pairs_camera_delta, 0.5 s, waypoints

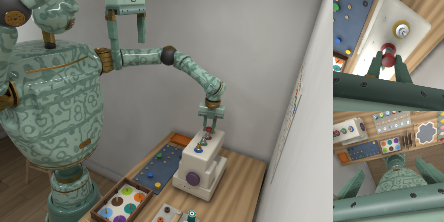R -106 -196 653, 1 90 44, -50 38 -78, 110. L 198 83 1078, -4 89 46, 98 13 -17, 27. Base. Camera 847, 4 -88 -46

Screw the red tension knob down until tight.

R: position x=-1 y=+0 z=+0 | L: position x=-1 y=+0 z=-1 rotation rx=-2.5 ry=+51.5 rz=+27.0 grip=-10 | base forward=+0 left=+0 turn_left=+0.0
